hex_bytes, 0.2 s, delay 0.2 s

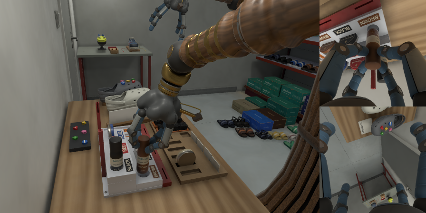R 34 116 1249, -37 91 16, -68 -39 62, 195, tips 0 -110 179, 109 0 179, 0 109 179, -109 0 179. L -36 383 596, -35 93 3, 60 25 -76, 32, tips 0 27 177, 26 0 177, 0 -25 177, -25 0 177. Camera 531, 1 40 91, 100 -3 0

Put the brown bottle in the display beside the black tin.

80080080080080080000080080080080080080080080080080080080080C8218457B085E7FCE99800800800800800800800800800800800800
